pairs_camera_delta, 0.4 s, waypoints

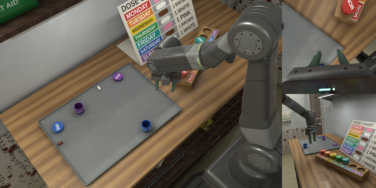R 98 -24 1132, 2 58 82, 99 9 -9, 53. Base. Camera 1856, -2 -58 -81

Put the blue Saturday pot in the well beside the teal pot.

position x=-74 y=+114 z=-54 rotation rx=-0.7 ry=-5.0 rz=-6.2 | base forward=+0 left=+0 turn_left=+0.0
